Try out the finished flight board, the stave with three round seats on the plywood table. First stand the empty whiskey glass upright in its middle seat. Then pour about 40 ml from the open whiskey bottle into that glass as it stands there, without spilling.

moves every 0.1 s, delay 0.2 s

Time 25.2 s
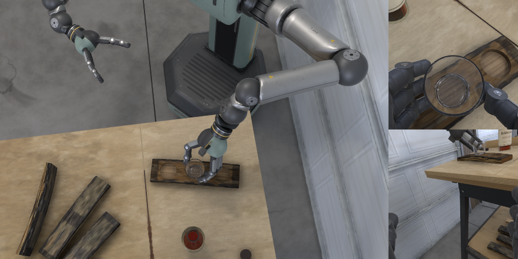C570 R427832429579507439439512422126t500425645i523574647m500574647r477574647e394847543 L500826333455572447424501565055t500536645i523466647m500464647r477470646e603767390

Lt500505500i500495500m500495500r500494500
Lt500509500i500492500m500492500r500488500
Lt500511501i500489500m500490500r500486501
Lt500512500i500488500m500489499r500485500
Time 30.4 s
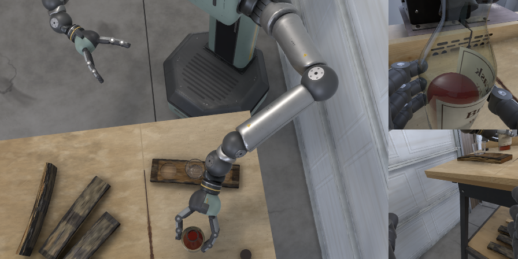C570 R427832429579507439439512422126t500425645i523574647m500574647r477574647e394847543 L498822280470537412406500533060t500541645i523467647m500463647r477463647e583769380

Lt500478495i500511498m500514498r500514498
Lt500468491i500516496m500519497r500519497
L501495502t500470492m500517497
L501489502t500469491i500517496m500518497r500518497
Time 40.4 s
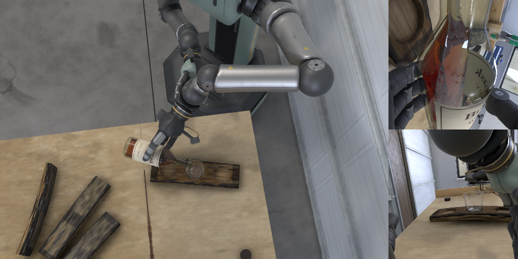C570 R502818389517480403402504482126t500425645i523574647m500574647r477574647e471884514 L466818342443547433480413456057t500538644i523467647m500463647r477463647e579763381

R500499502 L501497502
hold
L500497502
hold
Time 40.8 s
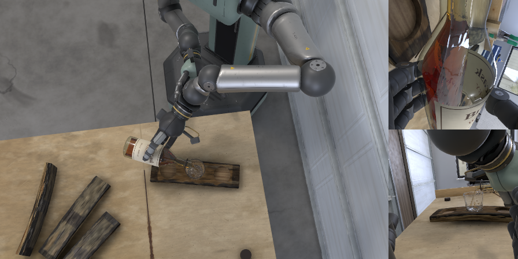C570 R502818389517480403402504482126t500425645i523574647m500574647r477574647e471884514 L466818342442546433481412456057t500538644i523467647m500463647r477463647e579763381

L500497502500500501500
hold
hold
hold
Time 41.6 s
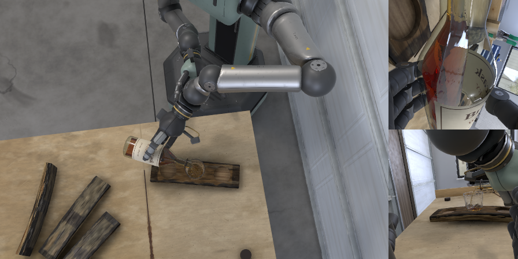C570 R502818389517480403402504482126t500425645i523574647m500574647r477574647e471884515 L466817342442546433482412456057t500538644i523467647m500463647r477463647e580764381

hold
hold
hold
hold
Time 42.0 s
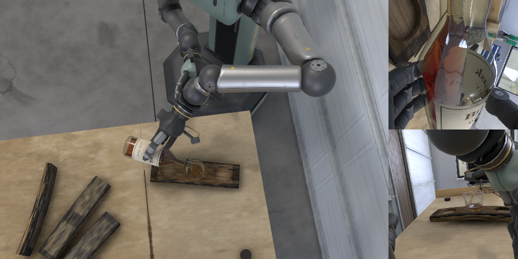C570 R502818389517480403402504482126t500425645i523574647m500574647r477574647e471884515 L466817342442546433482412456057t500538644i523467647m500463647r477463647e580764381

Le501496502
L500497502500500501500e500493503
Le500491504
L500497502
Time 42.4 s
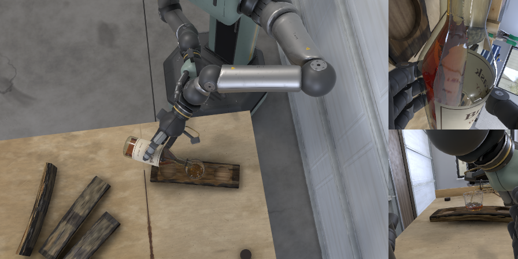C570 R502818389517480403402504482126t500425645i523574647m500574647r477574647e471884515 L466817342442546433482412456057t500538644i523467647m500463647r477463647e580762382

hold
hold
hold
hold
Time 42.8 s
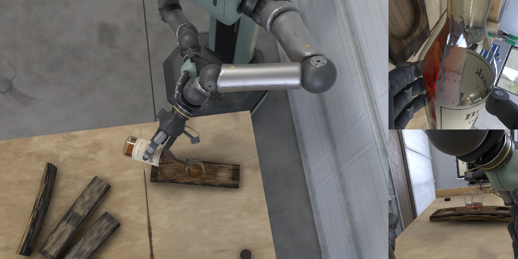C570 R502818389517480403402504482126t500425645i523574647m500574647r477574647e471884515 L466817342441545433482412456057t500538644i523467647m500463647r477463647e580761383

hold
hold
L500502502499500496500
L500506502498500492500
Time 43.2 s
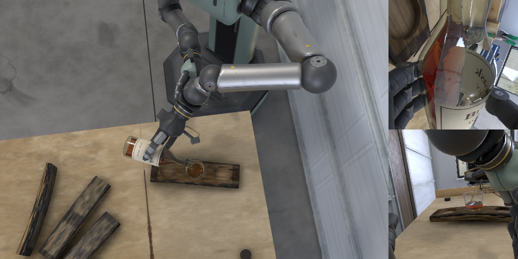C570 R502818389517480403402504482126t500425645i523574647m500574647r477574647e471884515 L466817342441545433483412456057t500538644i523467647m500463647r477463647e580761383

L499503502497500490500
L499499502497500490500
L499497502497500492500
L500498502498500494500
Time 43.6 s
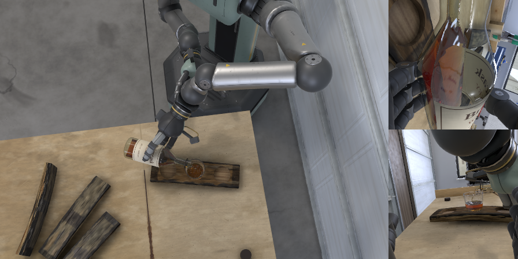C570 R502818389517480403402504482126t500425645i523574647m500574647r477574647e471884515 L466819342447550432472413458057t500538644i523467647m500463647r477463647e573757383

L501498502
hold
hold
hold
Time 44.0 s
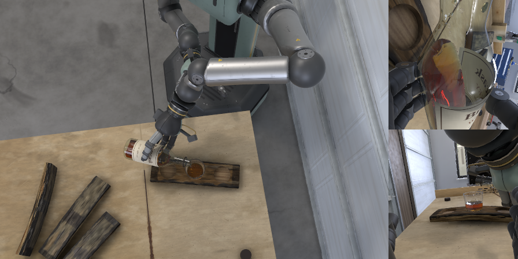C570 R502818389517480403402504482126t500425645i523574647m500574647r477574647e471884514 L466819342450552431466415460057t500538644i523467647m500463647r477463647e571755384

hold
hold
hold
hold
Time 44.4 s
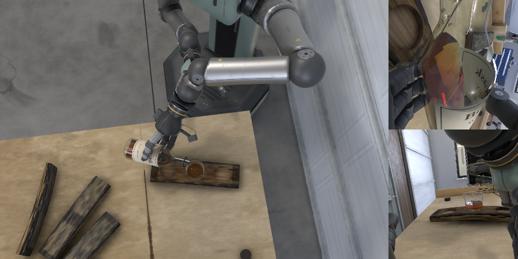C570 R502818389517480403402504482126t500425645i523574647m500574647r477574647e471884514 L466819342450552431466415460057t500538644i523467647m500463647r477463647e571755384

hold
hold
hold
hold
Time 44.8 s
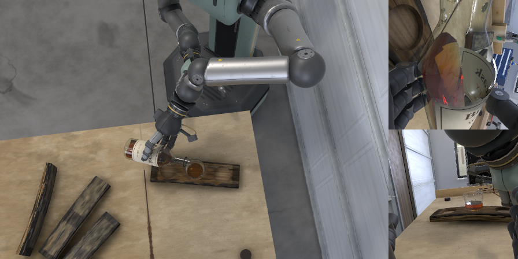C570 R502818389517480403402504482126t500425645i523574647m500574647r477574647e471884514 L466819342450552431466415460057t500538644i523467647m500463647r477463647e571755384

hold
hold
hold
hold
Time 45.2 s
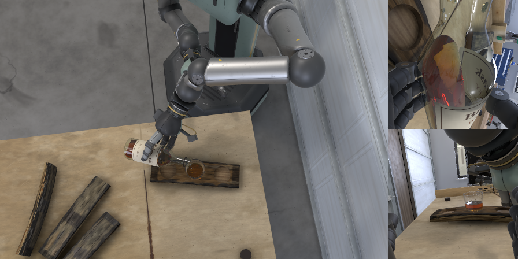C570 R502818389517480403402504482126t500425645i523574647m500574647r477574647e471884514 L466819342450552431466415460057t500538644i523467647m500463647r477463647e571755384

hold
hold
hold
hold
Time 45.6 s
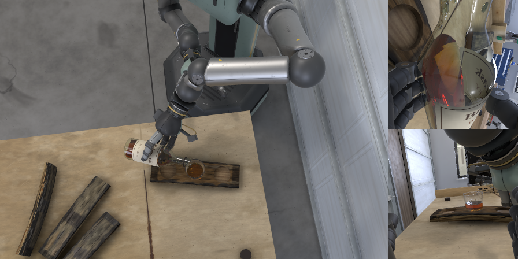C570 R502818389517480403402504482126t500425645i523574647m500574647r477574647e471884514 L466819342450552431466415460057t500538644i523467647m500463647r477463647e571755384

hold
hold
hold
hold
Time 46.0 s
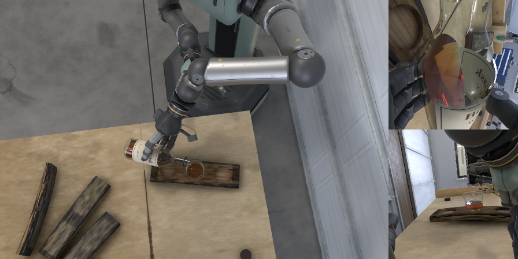C570 R502818389517480403402504482126t500425645i523574647m500574647r477574647e471884514 L466819342450552431466415460057t500538644i523467647m500463647r477463647e571755384

hold
hold
hold
hold
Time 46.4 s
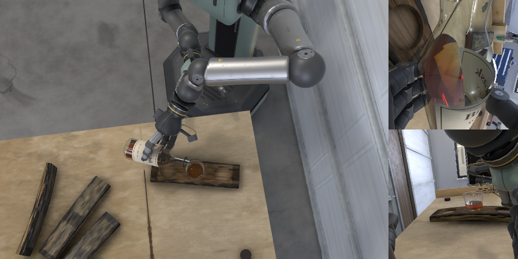C570 R502818389517480403402504482126t500425645i523574647m500574647r477574647e471884514 L466819342450552431466415460057t500538644i523467647m500463647r477463647e571755384

hold
hold
hold
hold
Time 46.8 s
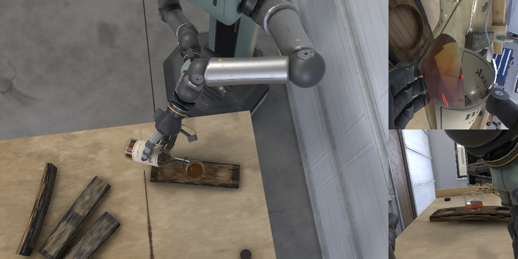C570 R502818389517480403402504482126t500425645i523574647m500574647r477574647e471884514 L466819342450552431466415460057t500538644i523467647m500463647r477463647e571755384

hold
hold
hold
hold
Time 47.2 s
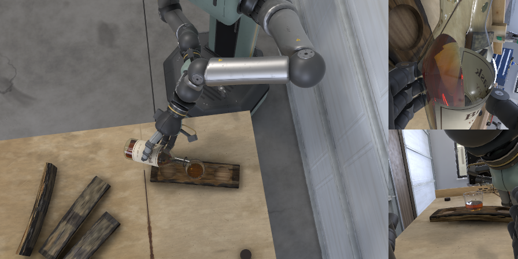C570 R502818389517480403402504482126t500425645i523574647m500574647r477574647e471884514 L466819342450552431466415460057t500538644i523467647m500463647r477463647e571755384

hold
hold
hold
hold
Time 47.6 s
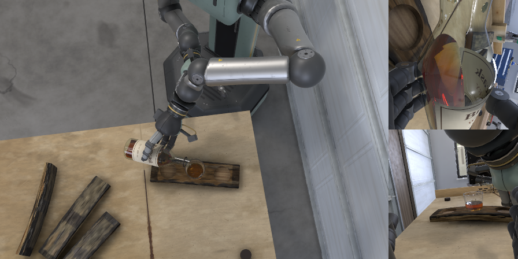C570 R502818389517480403402504482126t500425645i523574647m500574647r477574647e471884514 L466819342450552431466415460057t500538644i523467647m500463647r477463647e571755384

hold
hold
hold
hold
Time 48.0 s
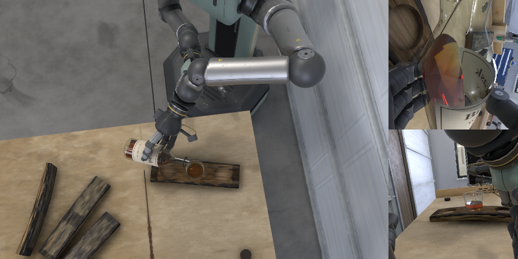C570 R502818389517480403402504482126t500425645i523574647m500574647r477574647e471884514 L466819342450552431466415460057t500538644i523467647m500463647r477463647e571755384

hold
hold
hold
L499494502498501497500
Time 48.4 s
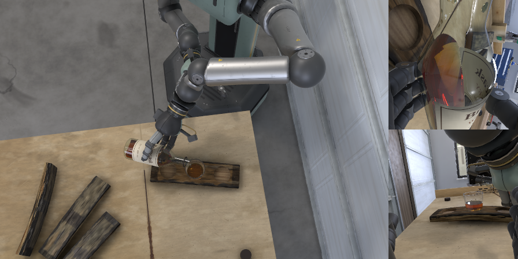C570 R502818389517480403402504482126t500425645i523574647m500574647r477574647e471884514 L466819342450552431466415460057t500538644i523467647m500463647r477463647e571755384

L498491503496502494500
L498486503494504491500
L497482503493505488500
L499481501491505486500e490488507
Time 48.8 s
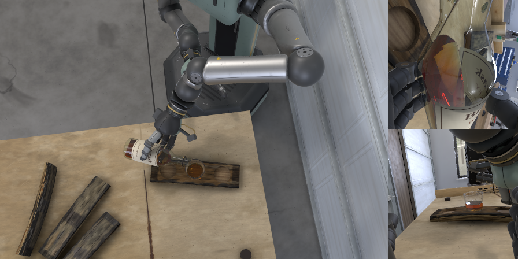C570 R502818389517480403402504482126t500425645i523574647m500574647r477574647e471884514 L465817343452552430458416466057t500538644i523467647m500463647r477463647e569752385

L500482498490506485500e493496502
L505485488490506485500e501504497
L511490478490506485500e507506496
L517493469490506485500
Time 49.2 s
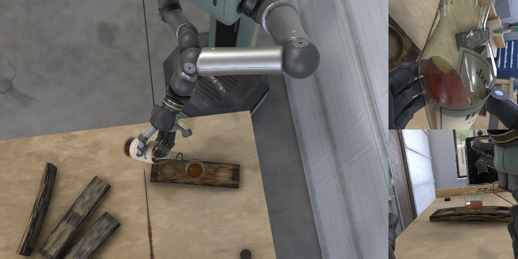C570 R502818389517480403402504482126t500425645i523574647m500574647r477574647e471884514 L465810340457553426438424481057t500538644i523467647m500463647r477463647e566749387

L519496465490506485500
L520496463490506485500
L521497463490506485500
L521497463490506485500e514509497
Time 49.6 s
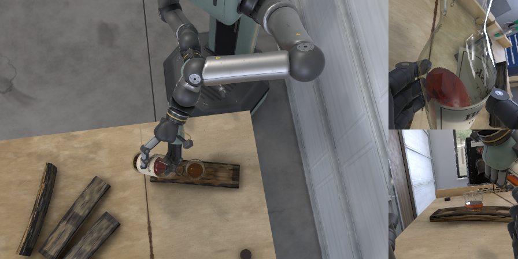C570 R502818389517480403402504482126t500425645i523574647m500574647r477574647e471884515 L472809327462551423423437496057t500538644i523467647m500463647r477463647e572751386

L521497462490506485500
L521497463490506485500
L520496463490506485500
L521496462490506485500
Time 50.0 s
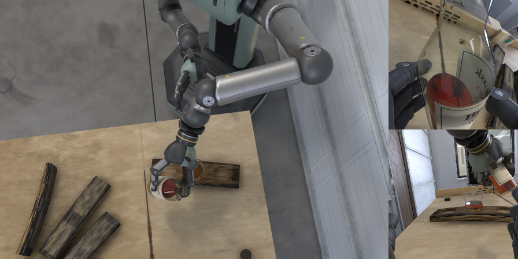C570 R502818389517480403402504482126t500425645i523574647m500574647r477574647e471883515 L483809307467548419410459513057t500538644i523468647m500463647r477463647e577754385

L521496463490506485500e507508497
L521497463489507485500
L520501464490506485500
L517513470492505488500
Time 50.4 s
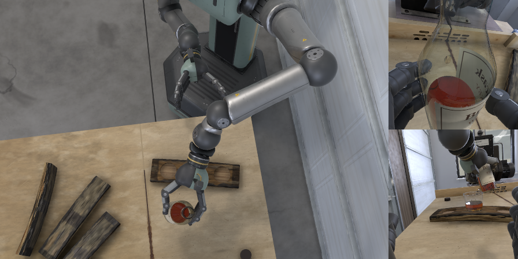C570 R502818389517480403402504482126t500425645i523574647m500574647r477574647e471883515 L491808292469544416405480525057t500538644i523468647m500463647r477463647e580757385

L511524479494504491500
L507526489496502495500
L502519498
L500512503
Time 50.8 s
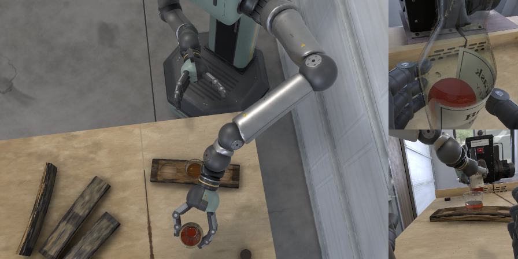C570 R502818389517480403402504482126t500425645i523574647m500574647r477574647e471883515 L498817279470540413405500533057t500538644i523468647m500463647r477463647e579761382

L500509504
L500504503
hold
L500500502
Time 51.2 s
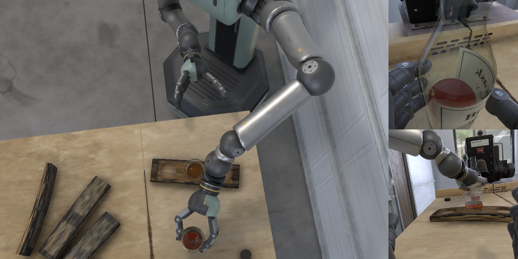C570 R502818389517480403402504482126t500425645i523574647m500574647r477574647e471883515 L498822279470539413405500533057t500538644i523468647m500463647r477463647e578762381

hold
L500500501t500476495i500512498m500514498r500515498
Lt500492499i500504499m500505499r500505499
Lt500501500i500499500m500499500r500499500
